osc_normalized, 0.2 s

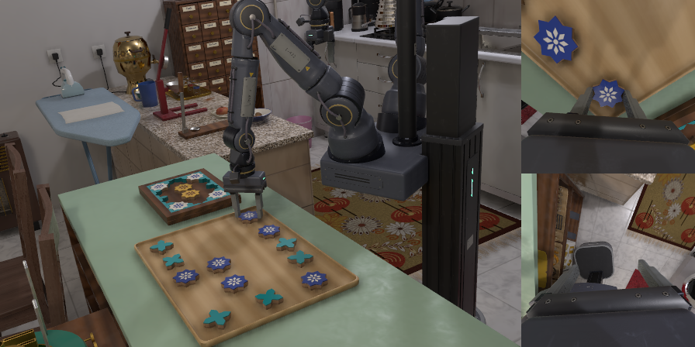R 397 -203 317, 0 0 -100, 0 -100 0, 110. L 247 428 27, 0 0 -100, 92 38 0, 56. Base. Camera -731 1443 694, 62 -69 -36, -77 -63 -11

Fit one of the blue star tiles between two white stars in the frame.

[0.000, 0.000, 0.000, 0.000, 0.000, 0.000, -1.00, 0.000, 0.000, 0.000, 0.000, 0.000, 0.000, 0.05, 0.000, 0.000, 0.000]
